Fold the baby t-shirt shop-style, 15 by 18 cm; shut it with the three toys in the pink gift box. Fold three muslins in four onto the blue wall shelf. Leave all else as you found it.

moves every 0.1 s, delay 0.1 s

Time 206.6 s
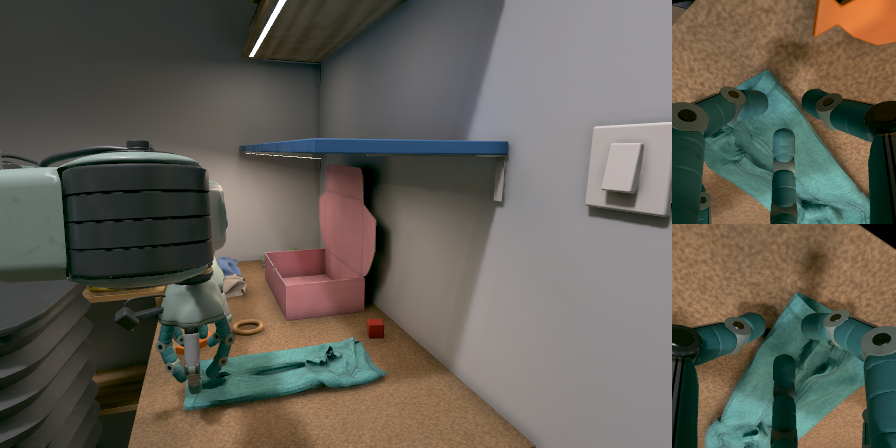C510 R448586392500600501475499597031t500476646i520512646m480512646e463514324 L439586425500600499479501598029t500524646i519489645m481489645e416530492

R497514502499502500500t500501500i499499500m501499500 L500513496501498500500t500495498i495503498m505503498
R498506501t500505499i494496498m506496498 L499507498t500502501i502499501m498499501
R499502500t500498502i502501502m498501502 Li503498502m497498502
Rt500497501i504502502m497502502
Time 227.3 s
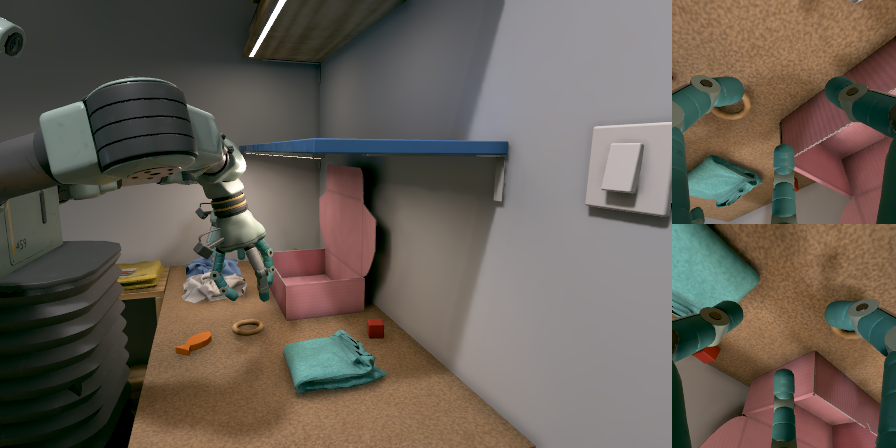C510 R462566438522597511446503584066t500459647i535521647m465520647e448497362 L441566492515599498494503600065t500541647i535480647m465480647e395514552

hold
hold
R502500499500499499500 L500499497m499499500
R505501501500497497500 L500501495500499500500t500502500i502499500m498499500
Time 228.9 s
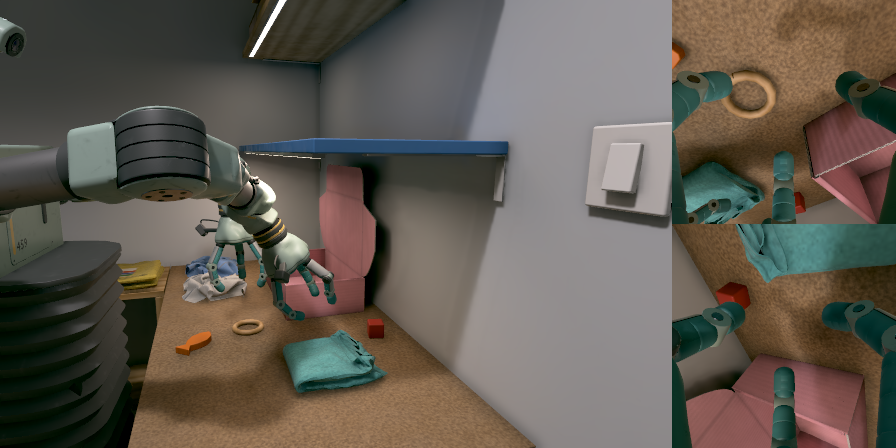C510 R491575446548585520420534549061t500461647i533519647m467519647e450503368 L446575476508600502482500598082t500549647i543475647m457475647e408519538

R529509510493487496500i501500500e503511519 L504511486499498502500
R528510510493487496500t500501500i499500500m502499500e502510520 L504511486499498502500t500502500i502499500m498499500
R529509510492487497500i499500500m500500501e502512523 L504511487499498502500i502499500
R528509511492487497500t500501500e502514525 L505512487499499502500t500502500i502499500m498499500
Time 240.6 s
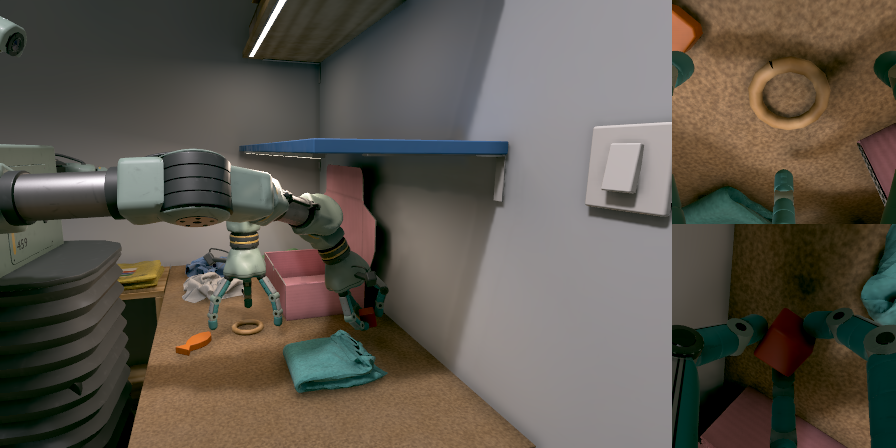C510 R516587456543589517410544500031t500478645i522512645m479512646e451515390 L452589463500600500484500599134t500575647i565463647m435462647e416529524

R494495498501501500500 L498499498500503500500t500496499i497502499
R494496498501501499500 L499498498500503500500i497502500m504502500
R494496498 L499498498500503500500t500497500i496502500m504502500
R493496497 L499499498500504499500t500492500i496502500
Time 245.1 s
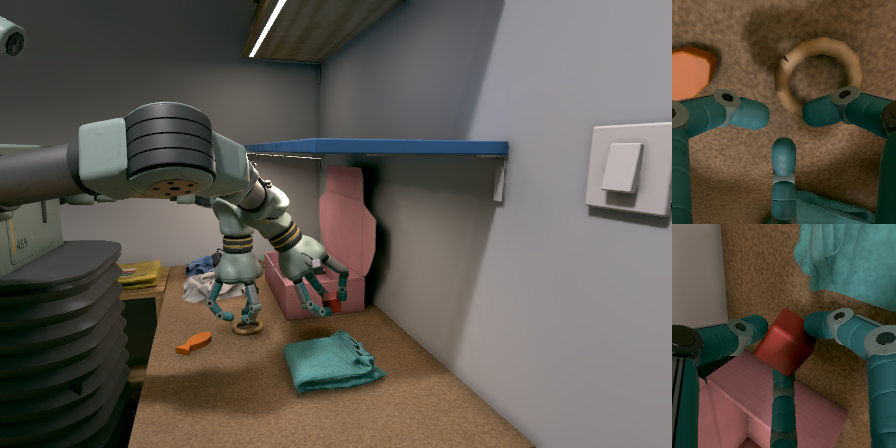C510 R498576449553583520415551514031t500478645i522512646m479512646e450502373 L450590457500600500529500596026t500522632i517490632m482490632e418527520

Lt500498500
hold
R499498501
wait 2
Rt500500501
hold
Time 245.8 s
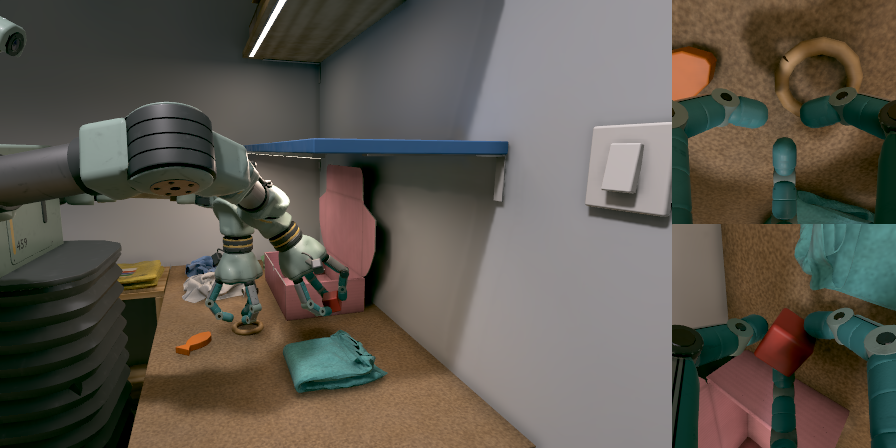C510 R498576449553583520415551514031t500478645i522512646m479512646e450502373 L450590457500600500529500596026t500521632i518489633m482490633e418527520

R499499499
Rt500505498i490494496m511494496 L499502500
Rt500505497 L499507500
Ri489495496 L498512500
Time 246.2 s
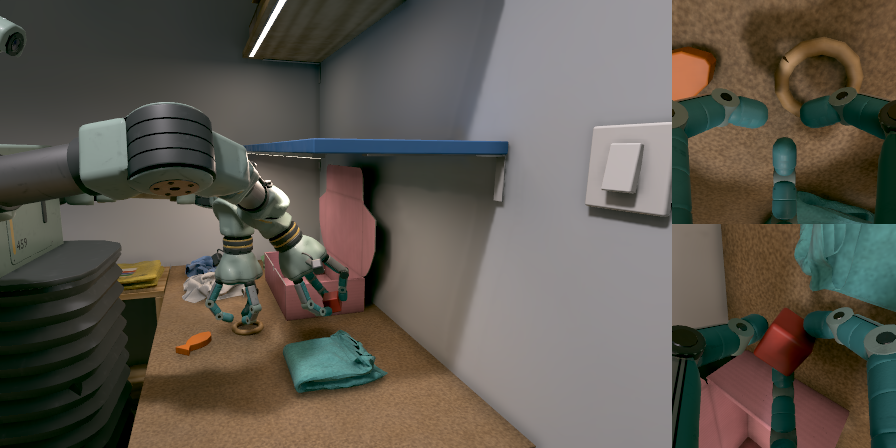C510 R498576449553583520415551514031t500479645i522511646m479511646e450502373 L450591457500600500529500596026t500521632i518489633m482490633e418527520

Rm511496496 L498513500
L498509500
hold
Rt500503499i488497496
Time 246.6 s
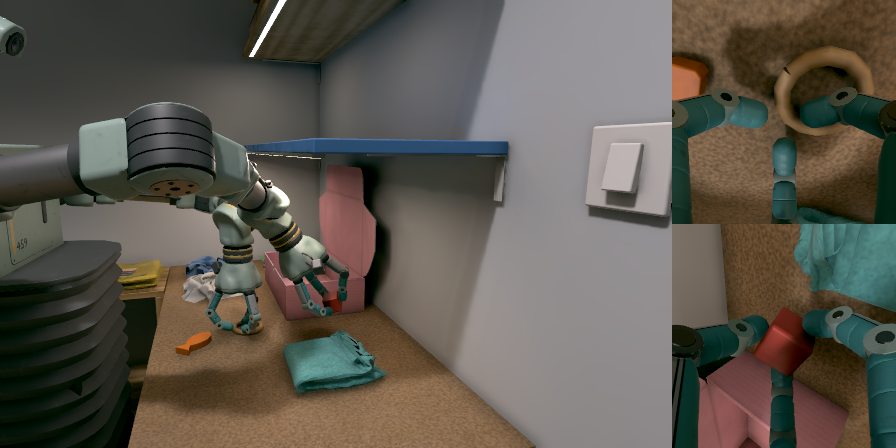C510 R498576449553583520415551514030t500479645i522511646m479510646e450502373 L449595457500600500529500596026t500521632i518489633m482490633e418530520

hold
hold
Rm512497495 L499499500
L500500500
L500501500
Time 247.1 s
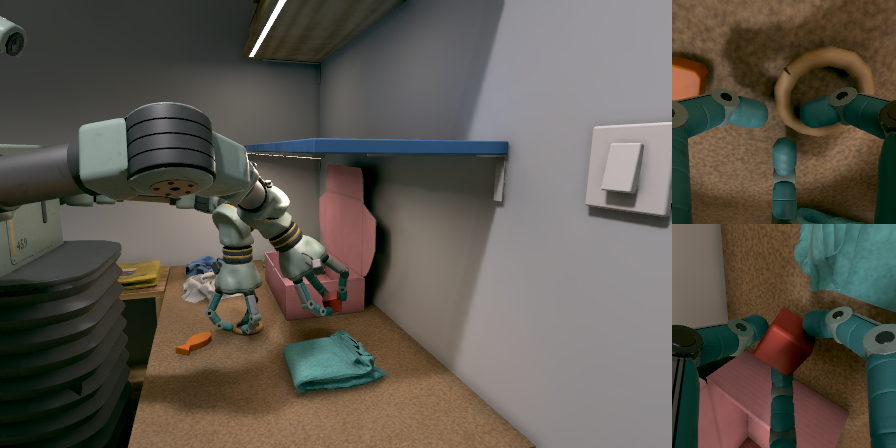C510 R498576449553583520415551514030t500479645i522511646m479510646e450502373 L449595457500600500529500596026t500521632i518489633m482490633e418530520

L499501500
L498501500
L499501500
Ri487497496 L499501500
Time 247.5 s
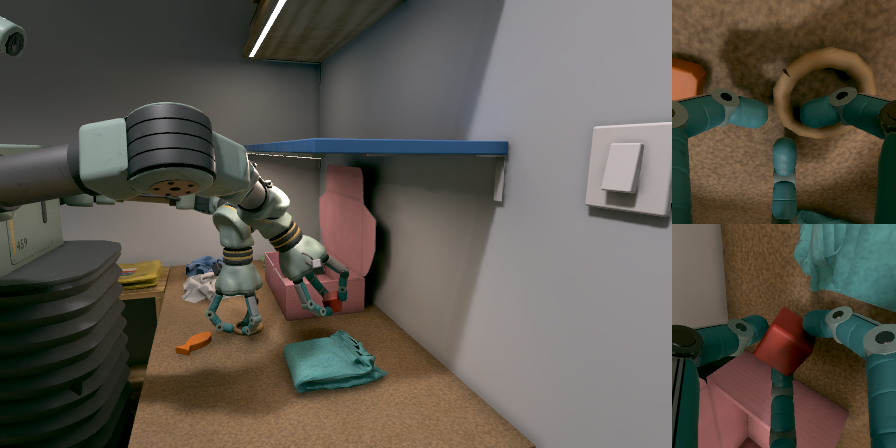C510 R498576449553583520415551514030t500479645i522511646m479510646e450502373 L449596457500600500529500596026t500521632i518489633m482490633e418531520

Ri487498495 L499501500
L499502500
Ri487497495 L499502500
hold
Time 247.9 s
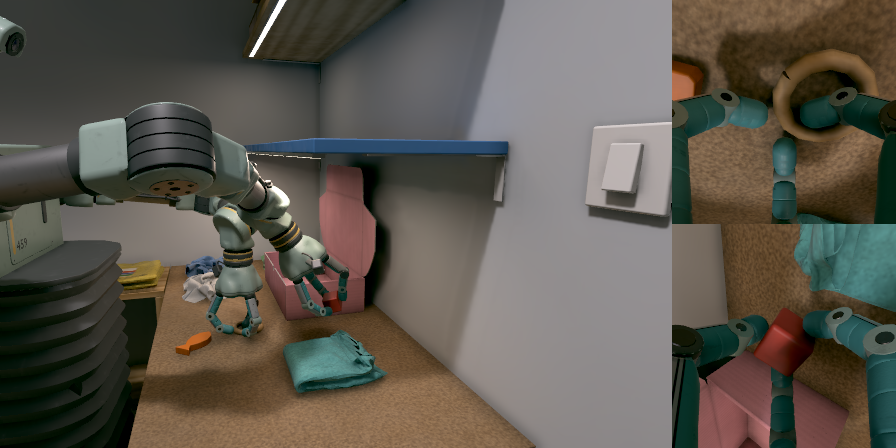C510 R498576449553583520415551514030t500479645i522512646m479511646e450502373 L449597457500600500529500596026t500521632i518489633m482490633e418531520

L499501500
L499501500
Rt500502499m513498495 L499502500
L499501500
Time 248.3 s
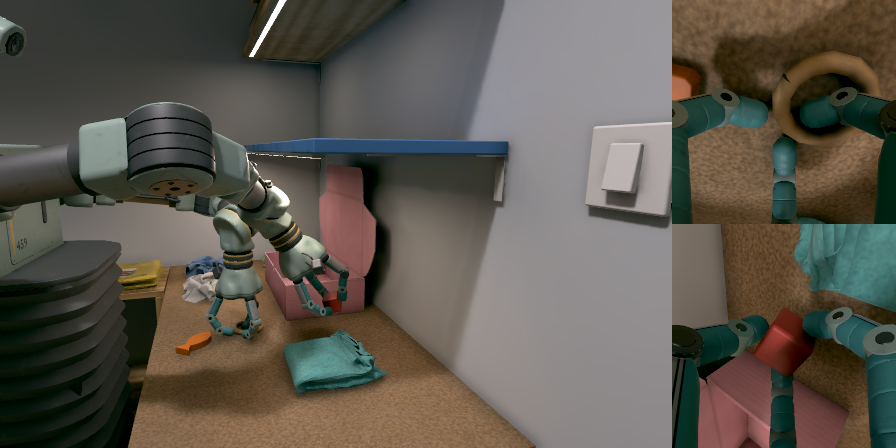C510 R498576449553583520415551514030t500479645i522511646m479511646e450502373 L449598457500600500529500596026t500521632i518489633m482490633e418532520

L499501500
L499501500
Ri487497495 L499501500
L499501500
L499499500m500499500
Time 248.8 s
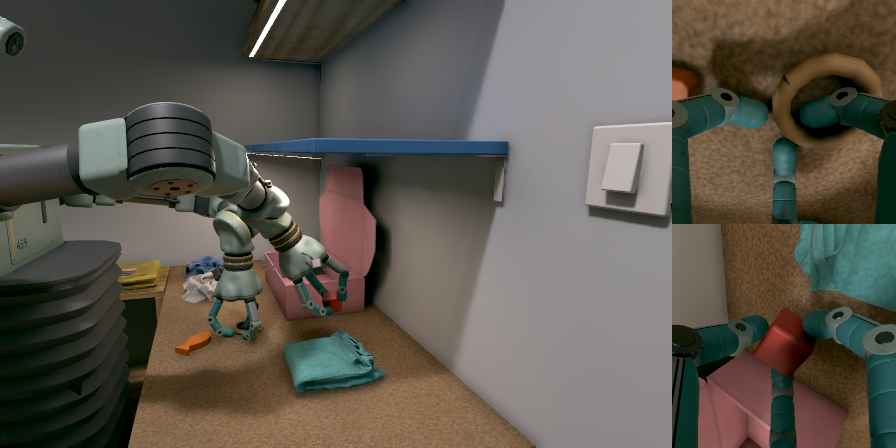C510 R498576449553582520415551514030t500479645i522511646m479511646e450502373 L449599457500600500529500596026t500521632i518489632m482490632e418533520

hold
hold
Ri486497495 Li501500500
Rt500501500
Rm514498495
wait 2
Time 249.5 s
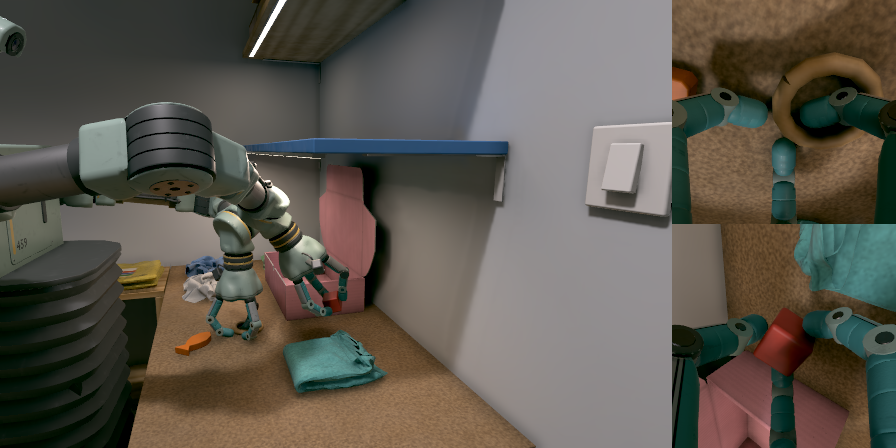C510 R498576449553583520415551514031t500478645i522511646m479511646e450502373 L449599457500600500529500596026t500521632i519489632m482489632e418532520

hold
L499500500t500500501
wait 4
Lt500496500i496502500m504503500
hold
Lt500496500i496502500
Lt500496500i496502500m504502500
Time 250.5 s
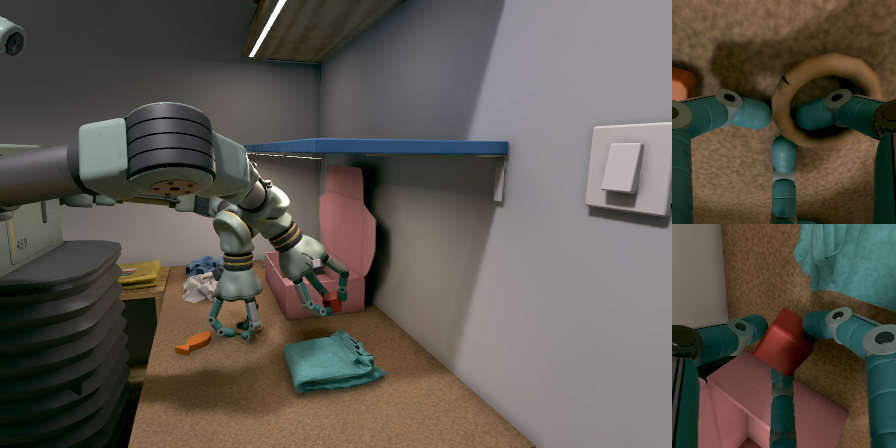C510 R498576449553583520415551514031t500478645i522511646m479511646e450502373 L450599457500600500529500596019t500517632i515491632m485491632e418532520

Li496502500m504502500
Rt500501500 Lt500496500i496502500m504502500
Lt500500499i499501499m501501499
Ri486497494 Lt500498498i496502497m503502497
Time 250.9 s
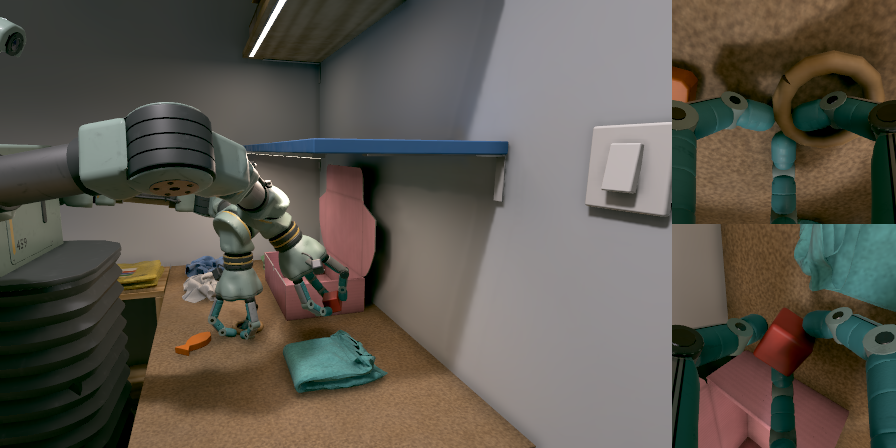C510 R498576449553583520415551514031t500478645i522511646m479511646e450502373 L450599457500600500529500596014t500515633i513492633m487492633e418532520

L499500500i496503497
Lt500497499m504503498
Lt500497499
Ri487498495 Lm502503499
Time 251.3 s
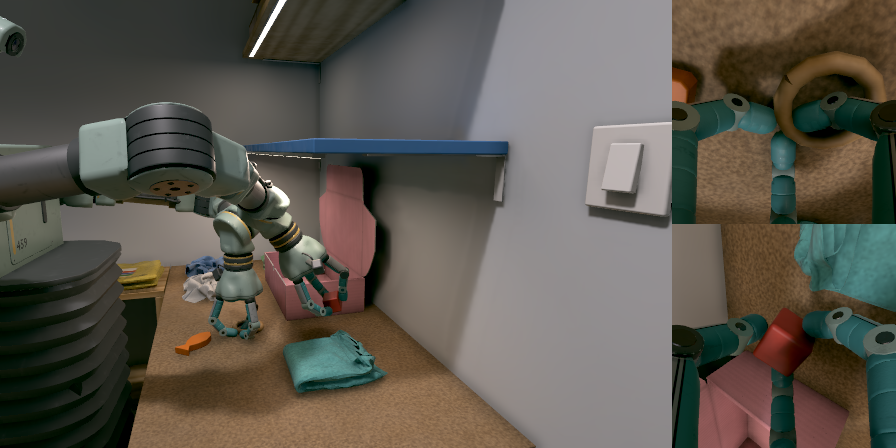C510 R498576449553583520415551514031t500478645i522511645m479511646e450502373 L450599457500600500529500596012t500515632i511493631m489493632e418533520

L499500500
Ri486498495
hold
hold
Li499503499
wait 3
L499497500
L499493500
L499489500
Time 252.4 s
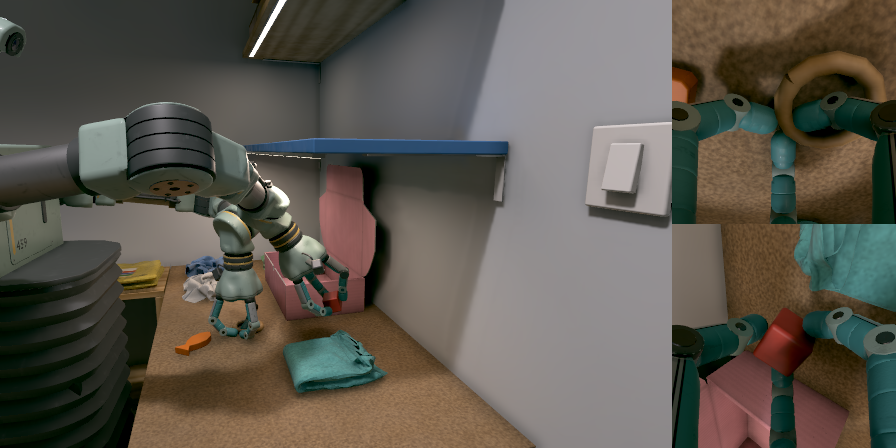C510 R498576449553583520415551514031t500478645i522511645m479511646e450502373 L449599457500600500529500596012t500516632i511493632m489493632e418532520

L499487500t500496497i500503499
L498488500
L498488499m500504498
L499488500
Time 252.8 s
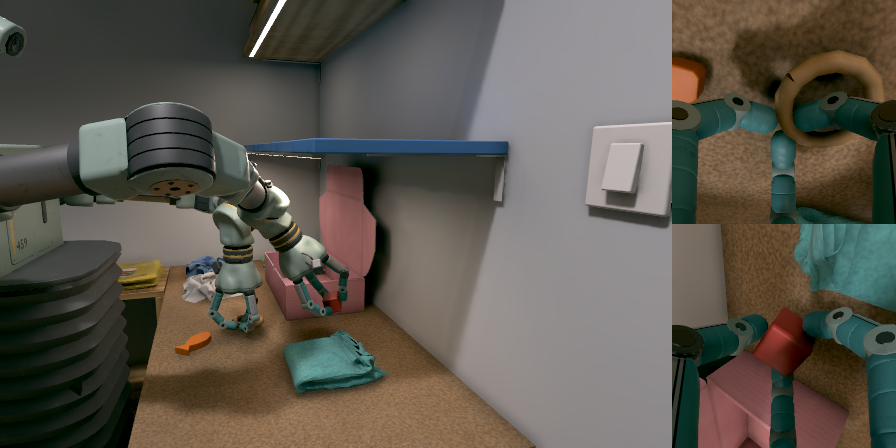C510 R498576449553583520415551514031t500478645i522511645m479511646e450502373 L449595457500600500529500596012t500516632i512493632m489493632e418530520

L499488500
L499492500
hold
Rt500500499
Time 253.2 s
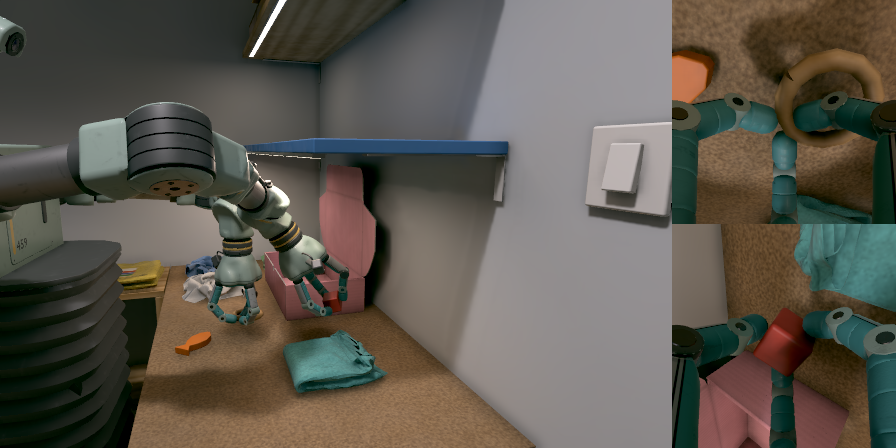C510 R498576449553583520415551514031t500478645i522511645m479511646e450502373 L449591457500600500529500596012t500516632i512493631m489494631e418528520

Lm501503500
Rm515499494
Rt500501500 L499498501501501499500
L498495503
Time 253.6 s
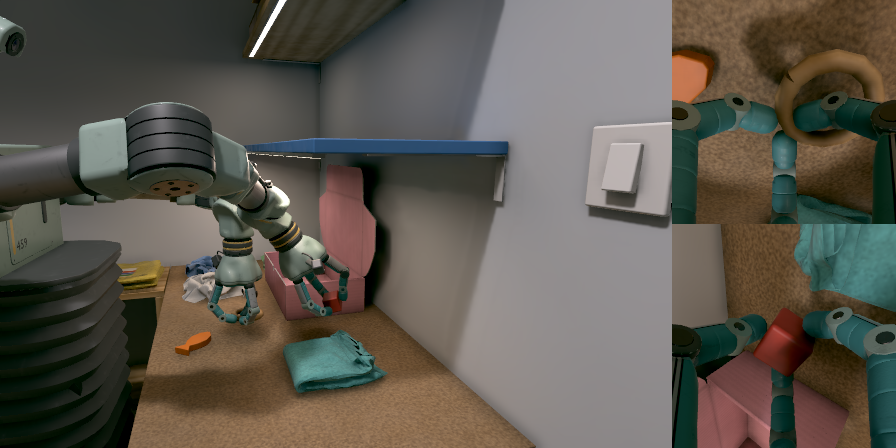C510 R498576449553583520415551514031t500478645i522511645m479511645e450502373 L449591457500600500529500596012t500516632i512493631m489494632e418527520

Rt500505498i489495496m510495496 L497490507501501498500
L496484513500501497500
Rm511495496 L495480518501503496500
Rm511496496 L495477522501503495500
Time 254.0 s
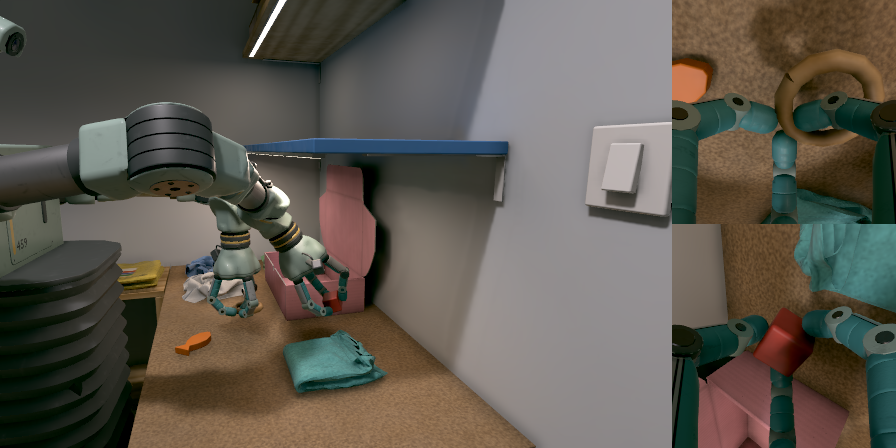C510 R498576449553583520415551514030t500479644i522511645m479510645e450502373 L449587461503600501531499595012t500516632i512493631m489494632e417525523

Ri489496496m512497496 L495476524502504494500
L495478524502504494500
L496480525503505493500
L497483525503505492500
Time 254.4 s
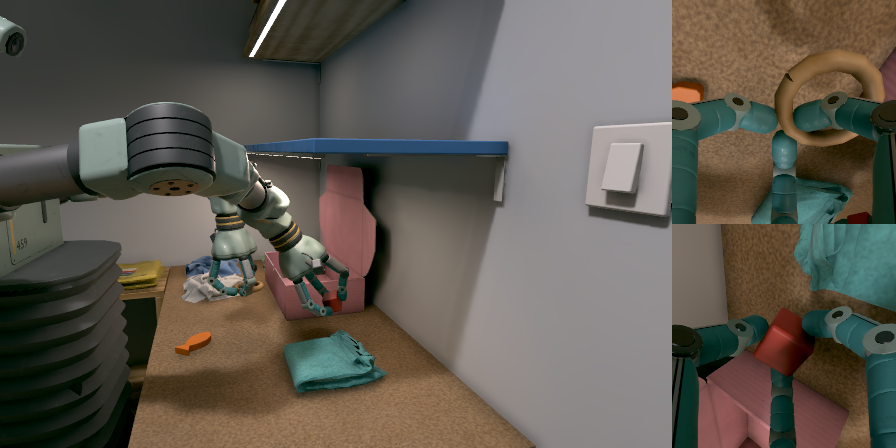C510 R498576449553583520415551514030t500479644i522511645m479510646e450502373 L448579470511599503535494593012t500516632i512493631m489494632e413519531

Ri488497496 L500484528503505492500
L504485530503505491500
L508486532504505490500
Rt500503499 L511487532504506489500
